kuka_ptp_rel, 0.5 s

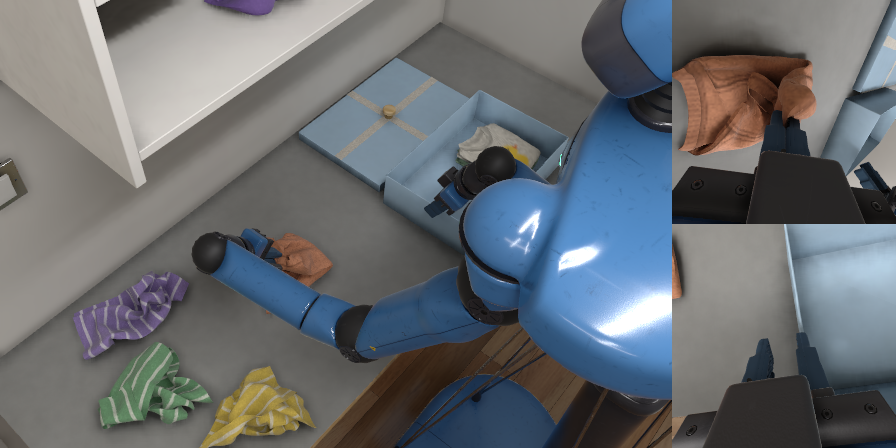R joints -19 -20 140 -9 -94 16, 376 -151 135, 46 0 -89, 0 -100 0, 28. L joints 9 25 72 42 -101 -2, 581 147 81, 0 -66 -75, 0 -75 66, 5. Torso joints 696. Base. Camera -78 750 1333, 39 -48 -79, -77 -64 1

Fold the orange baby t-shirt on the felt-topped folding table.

L: PTP_REL {A1 3.97, A2 2.12, A3 -10.99, A4 2.56, A5 3.15, A6 -8.48}
L: GRIP(0.0)
